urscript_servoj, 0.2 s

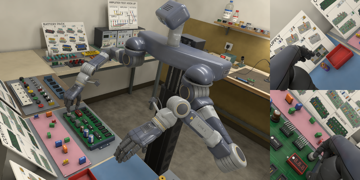R joints 92 76 -104 120 57 -47 21, 411 -283 54, 5 1 -100, 96 26 5, 22, tips 15 21 124, 15 72 125, 7 44 74, -10 40 66, -21 39 60. L joints 73 62 -65 128 56 -83 27, 437 237 192, 19 -4 -98, -96 20 -20, 96, tips 15 12 123, 21 -106 124, 4 -106 125, -13 -107 122, -28 -104 102. Torso joints 560. Base. Camera 832 599 741, -62 -62 -48, -75 64 14
servoj([1.6097, 1.3233, -1.8213, 2.0984, 0.9988, -0.8188, 0.3672]) # right
rq_move(198) # right
set_thumb([0.015, 0.021, 0.124]) # right
set_index([0.015, 0.072, 0.125]) # right
set_middle([0.007, 0.044, 0.074]) # right
set_ring([-0.010, 0.040, 0.066]) # right
set_little([-0.021, 0.039, 0.060]) # right
servoj([1.2804, 1.0887, -1.1287, 2.2346, 0.9776, -1.4542, 0.4708]) # left
rq_move(0) # left
set_thumb([0.015, 0.012, 0.123]) # left
set_index([0.021, -0.106, 0.124]) # left
set_middle([0.004, -0.106, 0.125]) # left
set_ring([-0.013, -0.107, 0.122]) # left
set_little([-0.028, -0.104, 0.102]) # left
set_torso([0.560])
set_base([0.000, 0.000, 0.0000])

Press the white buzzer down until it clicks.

servoj([1.5374, 1.3738, -1.7734, 2.1064, 1.0376, -0.9003, 0.4420]) # right
rq_move(193) # right
set_index([0.015, 0.074, 0.127]) # right
servoj([1.2786, 1.0940, -1.1225, 2.2335, 0.9841, -1.4571, 0.4721]) # left
set_torso([0.559])
set_base([0.000, 0.000, 0.0003])
